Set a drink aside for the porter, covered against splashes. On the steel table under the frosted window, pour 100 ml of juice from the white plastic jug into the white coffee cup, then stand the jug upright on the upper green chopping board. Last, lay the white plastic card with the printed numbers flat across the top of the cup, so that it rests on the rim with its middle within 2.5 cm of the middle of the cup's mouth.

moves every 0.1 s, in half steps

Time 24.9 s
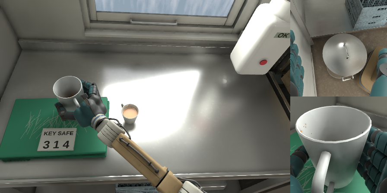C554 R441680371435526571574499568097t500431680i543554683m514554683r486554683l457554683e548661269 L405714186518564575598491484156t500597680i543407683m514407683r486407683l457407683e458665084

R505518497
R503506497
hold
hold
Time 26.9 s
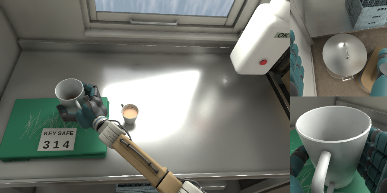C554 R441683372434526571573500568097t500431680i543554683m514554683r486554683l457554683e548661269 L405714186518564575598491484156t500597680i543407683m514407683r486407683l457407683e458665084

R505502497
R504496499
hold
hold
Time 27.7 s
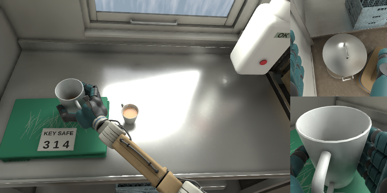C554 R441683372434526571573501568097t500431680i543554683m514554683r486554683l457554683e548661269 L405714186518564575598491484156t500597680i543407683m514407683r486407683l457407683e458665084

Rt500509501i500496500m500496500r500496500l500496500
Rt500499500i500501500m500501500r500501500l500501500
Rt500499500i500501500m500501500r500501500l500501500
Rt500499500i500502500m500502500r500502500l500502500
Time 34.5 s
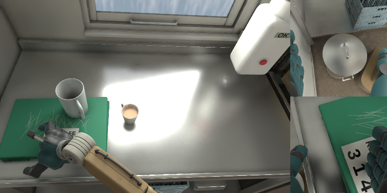C554 R420691317431569521528499596125t500423680i543574684m514574684r486574684l457574684e535660260 L405714186518564575598491484156t500597680i543407683m514407683r486407683l457407683e458665084

R557502494494496492500l500501500
R566502493495494490500
R566502491496492488500
R566502491494492487500
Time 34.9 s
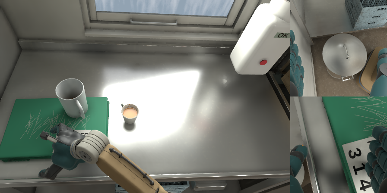C554 R433691315436575516523499597125t500423680i543574684m514574684r486574684l457574684e542664261 L405714186518564575598491484156t500597680i543407683m514407683r486407683l457407683e458665084

R568502493494494487500
R568502493496494488500
R568502491496492488500
R568502491494492487500
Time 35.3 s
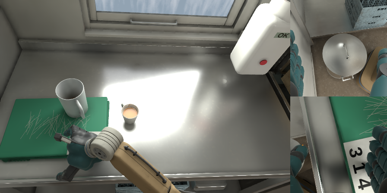C554 R447692314442581512518499598125t500423680i543574684m514574684r486574684l457574684e550668262 L405714186518564575598491484156t500597680i543407683m514407683r486407683l457407683e458665084

R566502493494492487500
R563502494496494488500
R559502493496494488500
R549502493497494491500
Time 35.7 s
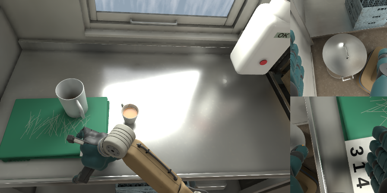C554 R460692312448585508513499599125t500423680i543574684m514574684r486574684l457574684e557669265 L405714186518564575598491484156t500597680i543407683m514407683r486407683l457407683e458665084

R535502497496496492500
R520500498
hold
hold
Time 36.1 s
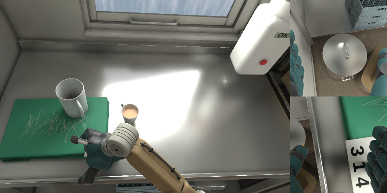C554 R463692312451587507512499599125t500423680i543574684m514574684r486574684l457574684e559669266 L405714186518564575598491484156t500597680i543407683m514407683r486407683l457407683e458665084

hold
R504486501t500502500l500499500
R509474505498500499500t500506501i500498500m500498500r500498500l500498500
R523470518500496494500t500511502i500495501m500495501r500495501l500495501
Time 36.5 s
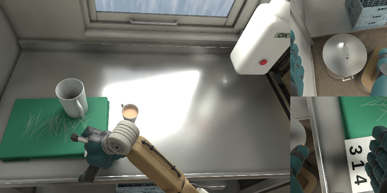C554 R463690312451587506512500599124t500424680i543574683m514574683r486574683l457574683e559668267 L405714186518564575598491484156t500597680i543407683m514407683r486407683l457407683e458665084

R540478530501492485500t500514502i500494501m500494501r500494501l500494501
R550490538502488482500t500500499i500499500m500499500r500499500l500499500
R553502543503488480500t500495498
R554512541501488479500
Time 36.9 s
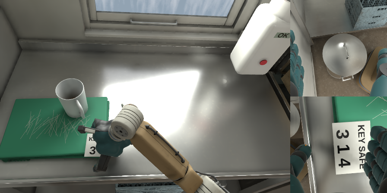C554 R474689321464593504503497600116t500429681i543571684m514571684r486571684l457571684e561662275 L405714186518564575598491484156t500597680i543407683m514407683r486407683l457407683e458665084

R552516541503490480500
R549524537502490482500t500497500
R544530532501492484500
R531532521501494490500
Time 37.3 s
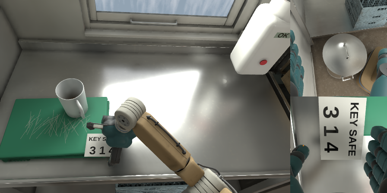C554 R484695329476597502495497600120t500425680i543571684m514571684r486571684l457571684e562659279 L405714186518564575598491484156t500597680i543407683m514407683r486407683l457407683e458665084

R518530510502498494500
R509526503
R503518499
R503510499
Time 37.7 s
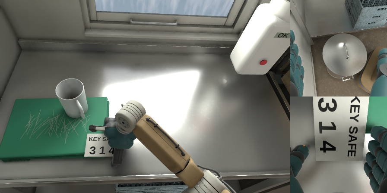C554 R485701330477597503495496600120t500425680i543571684m514571684r486571684l457571684e562660278 L405714186518564575598491484156t500597680i543407683m514407683r486407683l457407683e458665084

R503502499
hold
hold
hold
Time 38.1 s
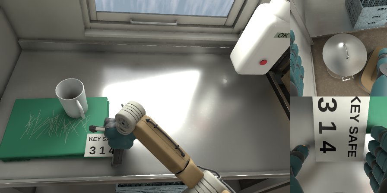C554 R485701330478597503495496600120t500425680i543571684m514571684r486571684l457571684e562660277 L405714186518564575598491484156t500597680i543407683m514407683r486407683l457407683e458665084

hold
hold
R502498501
hold
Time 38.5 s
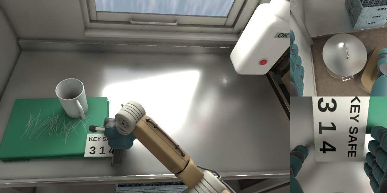C554 R485701330477597503495496600120t500425680i543571684m514571684r486571684l457571684e562660277 L405714186518564575598491484156t500597680i543407683m514407683r486407683l457407683e458665084

hold
Rt500503500i500498500m500498500r500498500l500498500
R504498499t500505500i500496500m500496500r500496500l500496500
Rt500505500i500496500m500496500r500496500l500496500
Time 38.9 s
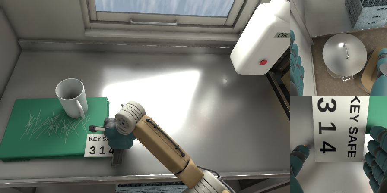C554 R485701330477597503495496600116t500427680i543569684m514569684r486569684l457569684e562660277 L405714186518564575598491484156t500597680i543407683m514407683r486407683l457407683e458665084

Rt500505500i500496500m500496500r500496500l500496500
R504500499t500506500i500495500m500495500r500495500l500495500
hold
Rt500506500i500495500m500495500r500495500l500495500
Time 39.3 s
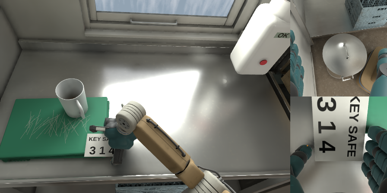C554 R485701330477597503495495600107t500432680i543565684m514565684r486565684l457565684e563660277 L405714186518564575598491484156t500597680i543407683m514407683r486407683l457407683e458665084

Rt500506500i500495500m500495500r500495500l500495500
Rt500506500i500495500m500495500r500495500l500495500
Rt500506500i500495500m500495500r500495500l500495500
Rt500506500i500495500m500495500r500495500l500495500
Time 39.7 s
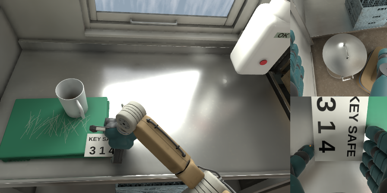C554 R485701330477597504495495600097t500438680i543561683m514561683r486561683l457561683e563661277 L405714186518564575598491484156t500597680i543407683m514407683r486407683l457407683e458665084

Rt500501500i500495500m500499500r500499500l500495500
Ri500495500l500495500
Ri500495500l500495500
hold
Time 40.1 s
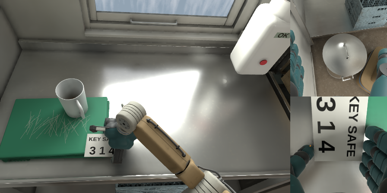C554 R485701330477597504495495600097t500437680i543560683m514560683r486560683l457560683e563661277 L405714186518564575598491484156t500597680i543407683m514407683r486407683l457407683e458665084

Rm500501500
hold
hold
Ri500499500m500499500r500499500l500499500
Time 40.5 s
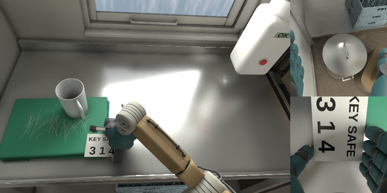C554 R485701330477597504495495600097t500437680i543560683m514560683r486560683l457560683e563661277 L405714186518564575598491484156t500597680i543407683m514407683r486407683l457407683e458665084

Rt500509500i500496500m500496500r500496500l500496500
Rt500517499i500493500m500493500r500493500l500493500
Rt500523499i500490500m500490500r500490500l500490500
Ri500490500
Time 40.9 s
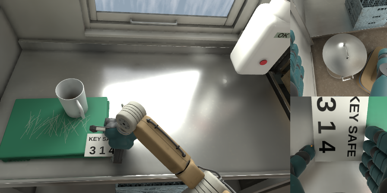C554 R485701330477597504495495600094t500440680i543560683m514560683r486560683l457560683e563661277 L405714186518564575598491484156t500597680i543407683m514407683r486407683l457407683e458665084

Rt500522499i500488500m500488500r500488500l500489500
hold
hold
R504490499
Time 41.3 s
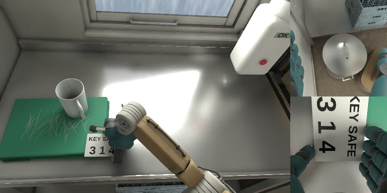C554 R485701330477597504495495600093t500440680i543559683m514559683r486559683l457559683e563661277 L405714186518564575598491484156t500597680i543407683m514407683r486407683l457407683e458665084

R506478500
R508464501
R508454501
R510450501
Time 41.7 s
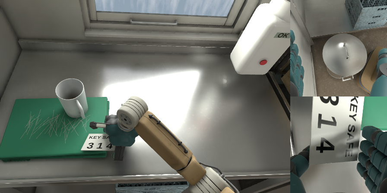C554 R487693330477597503495495600074t500451680i543552683m514552683r486552683l457552683e563659279 L405714186518564575598491484156t500597680i543407683m514407683r486407683l457407683e458665084

R510452501t500521497i500489499m500489499r500489499l500489499
R508462501t500517497i500488499m500488499r500488499l500488499
R506472500t500515497i500487499m500487499r500487499l500487499
R504486499t500498502i500499501m500499501r500499501l500499501
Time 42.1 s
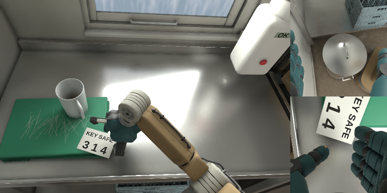C554 R488686330477597503495495600043t500469677i543538682m514538682r486538682l457538682e564656282 L405714186518564575598491484156t500597680i543407683m514407683r486407683l457407683e458665084

Rt500499503i500498501m500498501r500498501l500498501
Rt500499503i500497501m500497501r500497501l500497501
hold
R503496499t500503501i500495500m500495500r500495500l500495500
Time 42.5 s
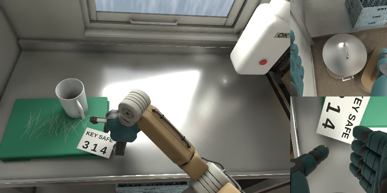C554 R488687331478597503495496600043t500467680i543536684m514536684r486536684l457536684e564655282 L405714186518564575598491484156t500597680i543407683m514407683r486407683l457407683e458665084

Rt500504500i500495500m500495500r500495500l500495500
Rt500497500i500498500m500498500r500498500l500498500
Rt500489500i500505500m500505500r500505500l500505500
Rt500483500i500512500m500512500r500512500l500512500
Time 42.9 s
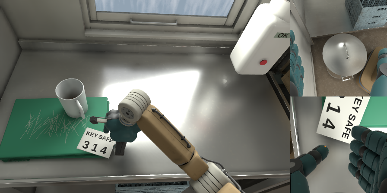C554 R488686330478597503495496600046t500464680i543536684m514536684r486536684l457536684e564655282 L405714186518564575598491484156t500597680i543407683m514407683r486407683l457407683e458665084

Rt500480500i500516500m500516500r500516500l500516500
Rt500479500i500518500m500518500r500518500l500518500
Rt500479500i500518500m500518500r500518500l500518500
Rt500479500i500519500m500519500r500519500l500519500
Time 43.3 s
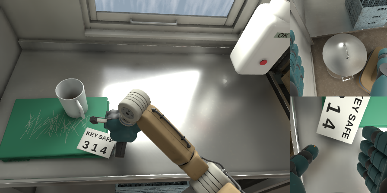C554 R488686330478597503495496600089t500442681i543557684m514557684r486557684l457557684e564655282 L405714186518564575598491484156t500597680i543407683m514407683r486407683l457407683e458665084

Rt500479500i500519500m500519500r500519500l500519500
Rt500484500
hold
hold
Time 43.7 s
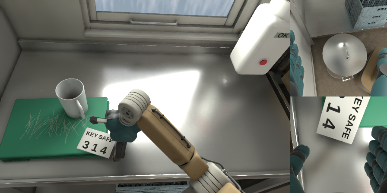C554 R488686330478597503495496600121t500426681i543573684m514573684r486573684l457573684e564655282 L405714186518564575598491484156t500597680i543407683m514407683r486407683l457407683e458665084

hold
hold
hold
hold
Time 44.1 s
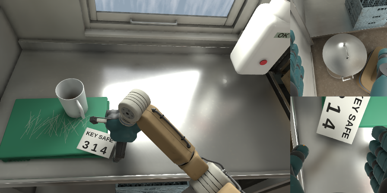C554 R488686330478597503495496600123t500424681i543573684m514573684r486573684l457573684e564655282 L405714186518564575598491484156t500597680i543407683m514407683r486407683l457407683e458665084

hold
R494506498500510500500t500501500i500498500m500498500r500498500l500498500
R484516497500520500500t500502500i500499500m500499500r500499500l500499500
R477524494502524501500t500500499
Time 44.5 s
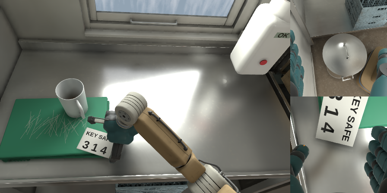C554 R485689330478597505505496600121t500425681i543572684m514572684r486572684l457572684e562656281 L405714186518564575598491484156t500597680i543407683m514407683r486407683l457407683e458665084

R477526494502524501500t500502500i500499500m500499500r500499500l500499500
R479530493500522500500t500508501i500496500m500496500r500496500l500496500
R482530496500520500500t500501500i500499500m500499500r500499500l500499500
R489528496502516501500
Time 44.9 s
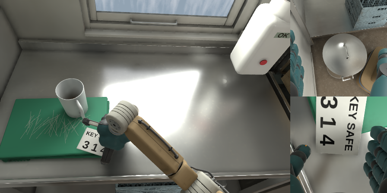C554 R480696329480598508521496598116t500428681i543570684m514570684r486570684l457570684e557659277 L405714186518564575598491484156t500597680i543407683m514407683r486407683l457407683e458665084

R494526498501510503500t500497499
R499522497
R501516498500502500500
R503508499
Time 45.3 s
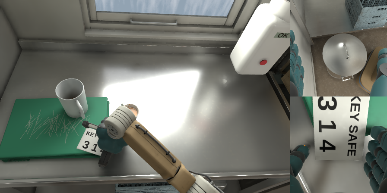C554 R479701329480597509524496597119t500426680i543571684m514571684r486571684l457571684e556661274 L405714186518564575598491484156t500597680i543407683m514407683r486407683l457407683e458665084

hold
hold
R502498501t500505500i500496500m500496500r500496500l500496500
hold
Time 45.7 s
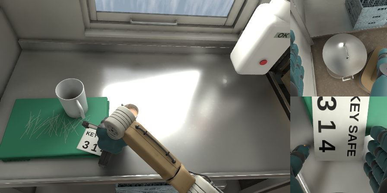C554 R479701329480597510525495597117t500427680i543569684m514569684r486569684l457569684e556661274 L405714186518564575598491484156t500597680i543407683m514407683r486407683l457407683e458665084

R501498498t500505500i500496500m500496500r500496500l500496500
R501498498t500505500i500495500m500495500r500495500l500495500
Rt500505500i500495500m500495500r500495500l500495500
Rt500505500i500495500m500495500r500495500l500495500
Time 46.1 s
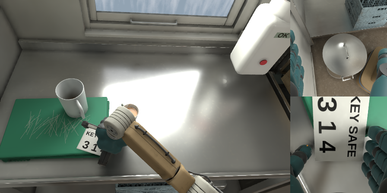C554 R479701329480597510525495597107t500432680i543565684m514565684r486565684l457565684e556661274 L405714186518564575598491484156t500597680i543407683m514407683r486407683l457407683e458665084

Rt500505500i500495500m500495500r500495500l500495500
Rt500505500i500495500m500495500r500495500l500495500
Rt500505500i500495500m500495500r500495500l500495500
Rt500505500i500495500m500495500r500495500l500495500
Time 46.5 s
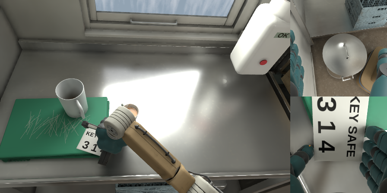C554 R479701329480597510525495597098t500437680i543560683m514560683r486560683l457560683e556661274 L405714186518564575598491484156t500597680i543407683m514407683r486407683l457407683e458665084

Rt500501500i500495500m500499500r500495500l500495500
Ri500495500r500499500l500495500
Ri500495500m500501500l500495500
Ri500495500l500495500
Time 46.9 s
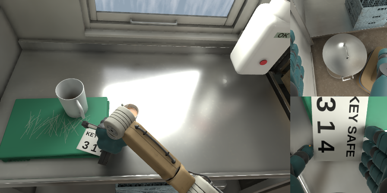C554 R479701329480597510525495597097t500436680i543559683m514559683r486559683l457559683e556661274 L405714186518564575598491484156t500597680i543407683m514407683r486407683l457407683e458665084

hold
hold
Rr500501500
hold
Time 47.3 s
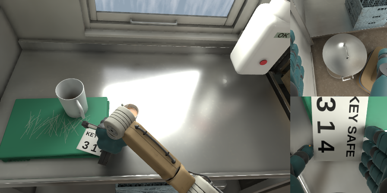C554 R479701329480597510525495597097t500436680i543559683m514559683r486559683l457559683e556661274 L405714186518564575598491484156t500597680i543407683m514407683r486407683l457407683e458665084

Rt500508500i500497500m500497500r500497500l500497500
Rt500516500i500493500m500493500r500493500l500493500
Rt500523499i500490500m500490500r500490500l500490500
hold
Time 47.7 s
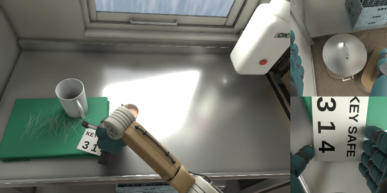C554 R479701329480597510525495597094t500439680i543559683m514559683r486559683l457558683e556661274 L405714186518564575598491484156t500597680i543407683m514407683r486407683l457407683e458665084

Rt500522499i500489500m500489500r500489500l500489500
hold
Ri500489500
hold
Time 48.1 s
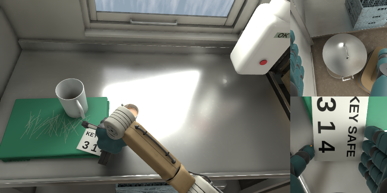C554 R479701329480597510525495597093t500439680i543558683m514558683r486558683l457558683e556661274 L405714186518564575598491484156t500597680i543407683m514407683r486407683l457407683e458665084

hold
R504490499
R506480500
R508464501500502500500
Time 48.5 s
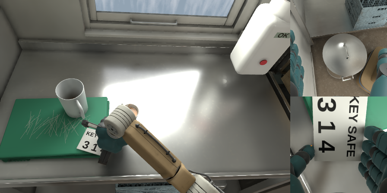C554 R479699329480597510525495597093t500439680i543558683m514558683r486558683l457558683e556661274 L405714186518564575598491484156t500597680i543407683m514407683r486407683l457407683e458665084

R511454499
R510450501
R510454501
R508462501
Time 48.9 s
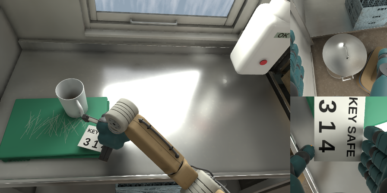C554 R481689329480597510525495597093t500439680i543557684m514557684r486558684l457557684e557658277 L405714186518564575598491484156t500597680i543407683m514407683r486407683l457407683e458665084

R506472500
R504484499
hold
hold
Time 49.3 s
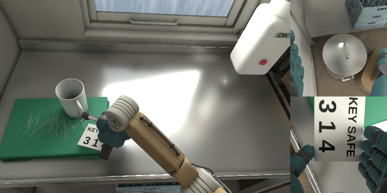C554 R481687329480597510525495597093t500439680i543557684m514557684r486558684l457557684e556657279 L405714186518564575598491484156t500597680i543407683m514407683r486407683l457407683e458665084

R511494510499504502500
R523492520501508504500
R537490534504514506500
R547488543506520506500
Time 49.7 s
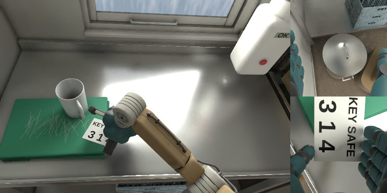C554 R486685335478597514533494594093t500439680i543557684m514557684r486558684l457557684e561656281 L405714186518564575598491484156t500597680i543407683m514407683r486407683l457407683e458665084

R554484552506524508500
R559484558506526508500
R560484560506526508500
R559484558506526508500
